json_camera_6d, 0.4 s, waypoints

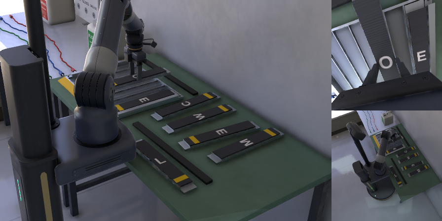R -133 -156 2142, -1 86 51, 56 42 -71, 49. Base. Camera 1026, 2 -86 -50
{"arm": {"position": [-0.133, -0.156, 2.142], "rotation": [0.827, -0.277, 0.490, 0.562, 0.424, -0.710], "gripper": 0.049}, "base": [0.000, 0.000, 0.000]}

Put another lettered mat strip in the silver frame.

{"arm": {"position": [-0.162, -0.115, 2.142], "rotation": [0.832, -0.291, 0.473, 0.555, 0.421, -0.717], "gripper": 0.040}, "base": [0.000, 0.000, 0.000]}
